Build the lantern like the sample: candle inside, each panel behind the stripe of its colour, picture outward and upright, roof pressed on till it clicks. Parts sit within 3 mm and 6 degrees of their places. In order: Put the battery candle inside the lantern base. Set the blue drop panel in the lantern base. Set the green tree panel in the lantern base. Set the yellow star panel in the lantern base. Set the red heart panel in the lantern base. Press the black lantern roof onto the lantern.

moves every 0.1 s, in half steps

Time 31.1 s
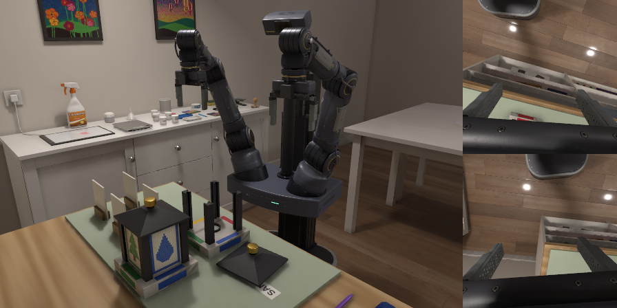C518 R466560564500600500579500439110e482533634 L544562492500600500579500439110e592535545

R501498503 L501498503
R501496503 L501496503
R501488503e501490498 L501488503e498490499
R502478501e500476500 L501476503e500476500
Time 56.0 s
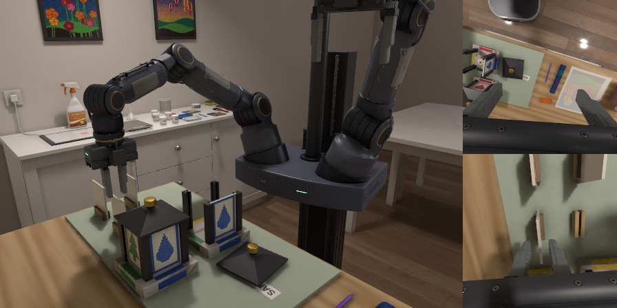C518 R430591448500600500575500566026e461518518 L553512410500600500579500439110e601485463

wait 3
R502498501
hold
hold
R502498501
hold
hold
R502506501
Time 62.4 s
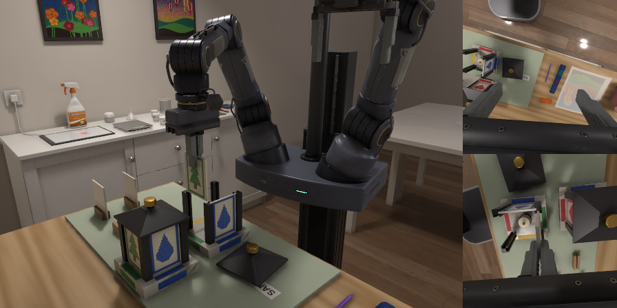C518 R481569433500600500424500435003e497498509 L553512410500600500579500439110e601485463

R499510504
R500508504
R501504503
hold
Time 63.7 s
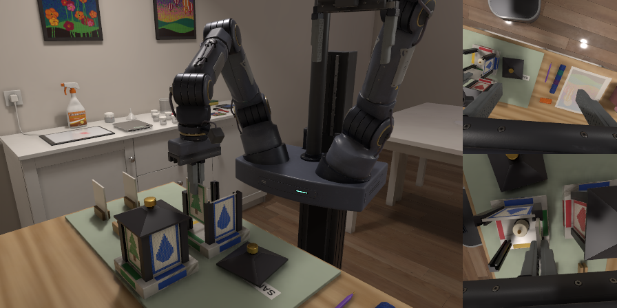C518 R481586434499600500424499435003e496501506 L553512410500600500579500439110e601485463

R499544502
R499530502500498500500
R501518503500498500517
R501506503500500500500
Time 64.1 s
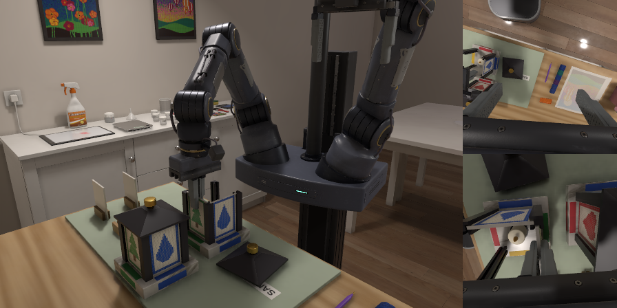C518 R481594434499600500425499434003e495503504 L553512410500600500579500439110e601485463

hold
hold
hold
hold
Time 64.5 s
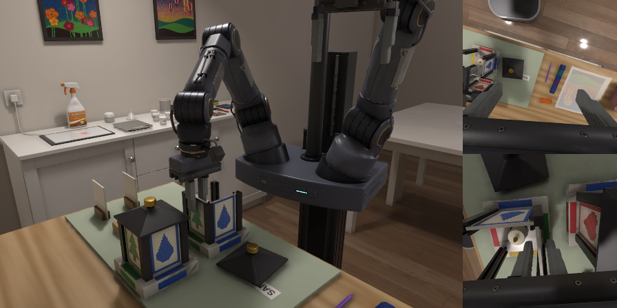C518 R480594434499600500425500434020e495503504 L553512410500600500579500439110e601485463

hold
hold
R501484503
R499468504501500498506
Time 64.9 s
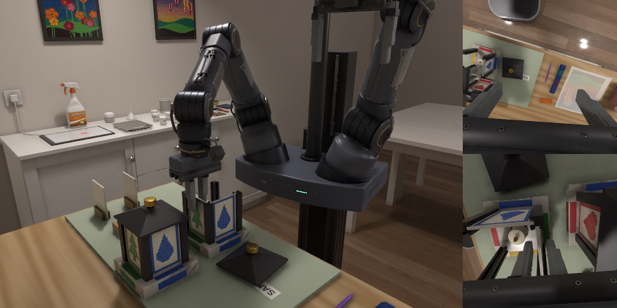C518 R481593434499600500425500434020e496503504 L553512410500600500579500439110e601485463

R491454512
R478446524
R452458546498500499500
R432478566e462476554
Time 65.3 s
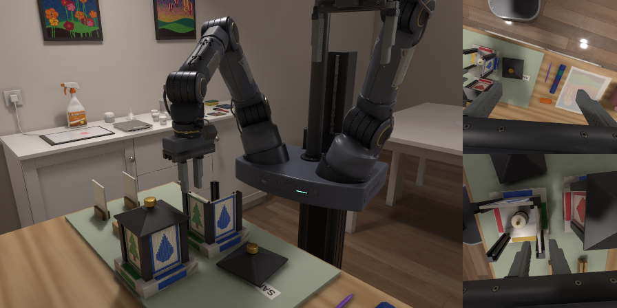C518 R475583439500600500425500434026e494498510 L553512409500600500579500439110e601485463

R421492577
R422498575
R423502573
R425504574
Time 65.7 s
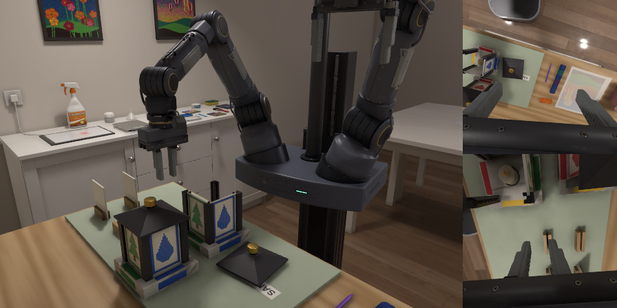C518 R458583455500600500425500434026e486494522 L553512410500600500579500439110e601485463

R425508574
R422510575
R425514574
R425516572
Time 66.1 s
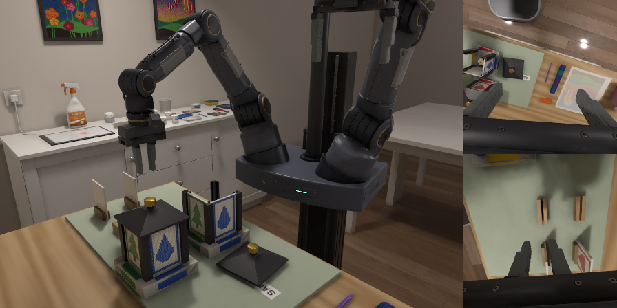C518 R442585471500600500425500434026e480493531 L553512410500600500579500439110e601485463

R428522571
R438522562
R452520546
R473514526
